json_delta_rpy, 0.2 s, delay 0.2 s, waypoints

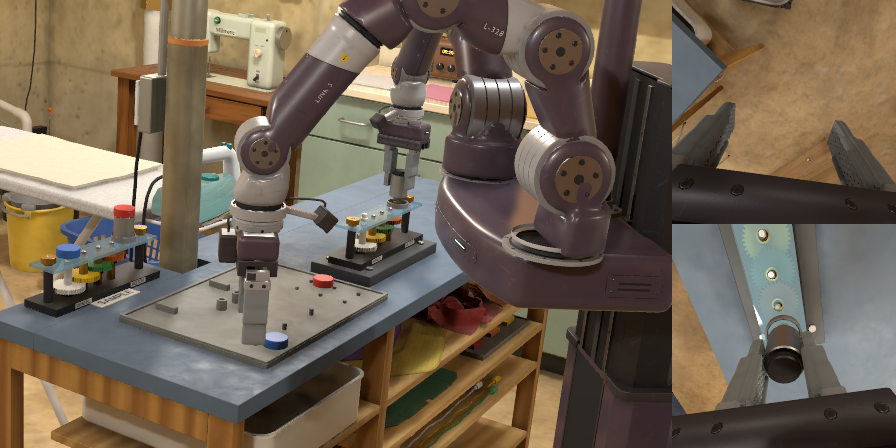R 97 -636 154, 0 1 -100, 79 -61 -1, 35. L 444 193 180, 0 0 -100, 0 100 0, 94. Base. Camera 551 1513 712, -15 -95 -29, -99 13 8

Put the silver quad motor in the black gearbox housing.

{"right": {"position": {"x": -0.4, "y": 0.0, "z": -8.4}, "rotation": {"roll": -0.5, "pitch": 0.5, "yaw": 0.4}, "grip": 0.00}, "left": {"position": {"x": -0.2, "y": 0.3, "z": -0.3}, "rotation": {"roll": -0.1, "pitch": 0.0, "yaw": 0.0}}}
